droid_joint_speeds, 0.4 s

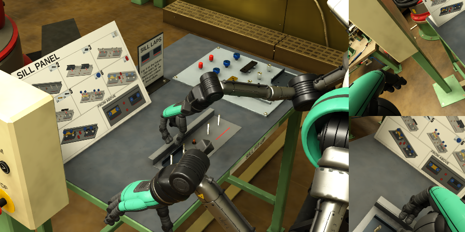R joints 43 10 -49 94 11 -86 56, 529 29 59, -4 12 -99, 100 -6 -4, 12, tips 15 33 125, 23 60 126, 7 61 126, -10 41 62, -22 40 57. L joints -4 45 51 123 63 -102 -4, 352 481 229, 0 0 -100, -100 0 0, 96, tips 15 12 123, 21 -106 124, 4 -106 125, -13 -107 122, -28 -104 102. Torso joints 284. Base. Camera -46 1108 1029, 38 -72 -59, -88 -47 1

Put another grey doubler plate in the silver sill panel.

[0.04, 0.36, 0.20, 0.22, 0.58, -0.18, -0.07, 0.80, -0.001, -0.009, -0.001, 0.002, 0.010, 0.000, 0.000, 0.010, 0.000, 0.000, 0.000, 0.007, 0.000, 0.000, 0.003, 0.00, 0.00, 0.00, 0.00, 0.00, 0.00, 0.00, 0.00, 0.000, 0.000, 0.000, 0.000, 0.000, 0.000, 0.000, 0.000, 0.000, 0.000, 0.000, 0.000, 0.000, 0.000, 0.000, -0.001, 0.000, 0.000, 0.000]
